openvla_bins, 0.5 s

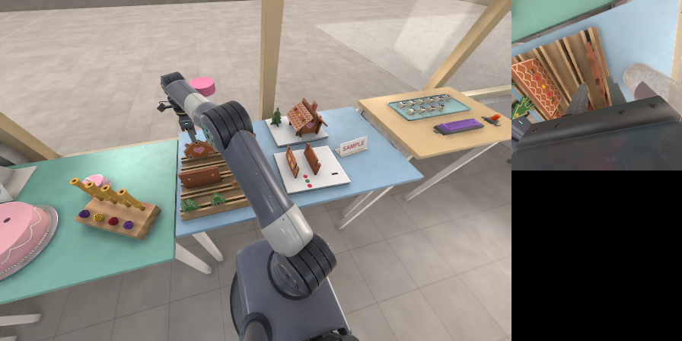R -274 -153 753, 0 60 80, -24 -77 59, 38. Base. Head -14 53. Camera 668, 0 -60 -80

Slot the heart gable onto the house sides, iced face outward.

128 154 164 128 128 128 52 128 128 128 128 128
